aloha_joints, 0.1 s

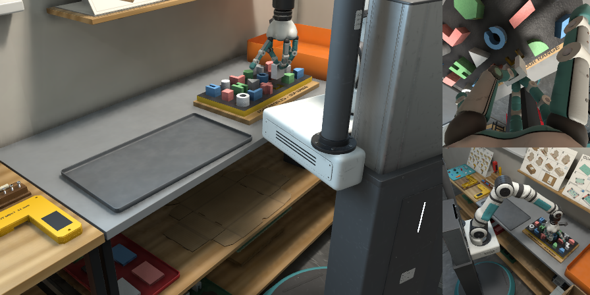R joints 13 24 105 1 52 146, 559 -113 903, -2 1 -100, -94 -35 1, 9, tips 0 -13 147, 108 -35 134, 7 10 147, -8 10 147, -109 -35 133. Torso joints 604. Base. Camera -677 764 1410, 78 -41 -48, -47 -88 -2
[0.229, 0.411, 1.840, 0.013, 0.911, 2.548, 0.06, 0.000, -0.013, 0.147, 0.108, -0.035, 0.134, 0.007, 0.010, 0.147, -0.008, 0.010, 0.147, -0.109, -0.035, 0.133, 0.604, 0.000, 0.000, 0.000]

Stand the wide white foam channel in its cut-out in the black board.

[0.226, 0.405, 1.851, 0.006, 0.897, 2.557, 0.00, 0.000, -0.010, 0.145, 0.107, -0.035, 0.134, 0.006, 0.008, 0.146, -0.007, 0.008, 0.146, -0.109, -0.035, 0.133, 0.604, 0.000, 0.000, 0.000]
